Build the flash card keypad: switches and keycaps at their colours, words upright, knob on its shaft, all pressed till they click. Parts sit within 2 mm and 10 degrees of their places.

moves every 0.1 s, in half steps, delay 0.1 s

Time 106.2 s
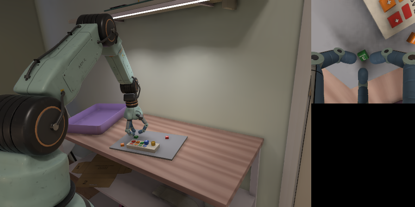C517 R466609490502600501400502501025t500479633i518510632m482510633e453488428

R498518499
R500512500t500506500i496498500m504498500
R500506500
Rm504498500
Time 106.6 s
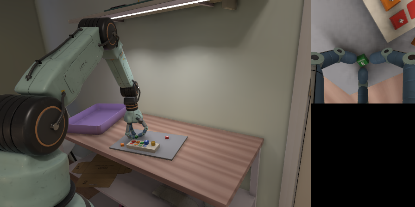C517 R466612490502600501400501502019t500483633i516509632m484509633e453490429

Rt500504500i496498500m504498500
R500502500t500499500i496498501m500500499
Ri496498500m500500499
Ri498499500
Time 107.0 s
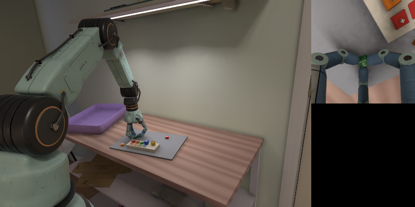C517 R466612490502600501400502502016t500484633i513507633m485509633e454490429

R500500500t500503498i498499498m504497498
R502494497500506500500
R504486489500518500500
R510472474500542500500
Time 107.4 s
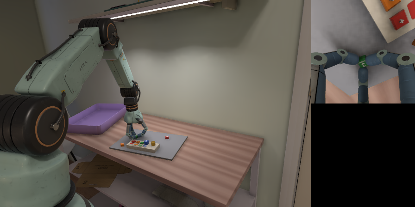C517 R466612490502600501400501505016t500484633i512507632m485509633e454489428

R516462459502564501500
R521462450502582501500t500504498i498499498m505497497
R523472444500592500500i497498498m505496497
R524486442500594500500
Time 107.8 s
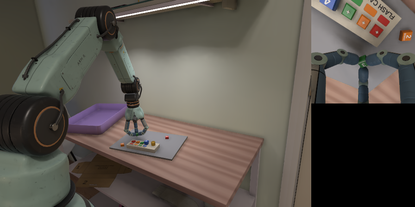C517 R470605480501600502416500554016t500484633i512507632m485509633e456479421

R524496442500594500500t500504498i496498498m506495496
R522498446500586500500
R518500453500576500500
R511500469500550500500i496499498
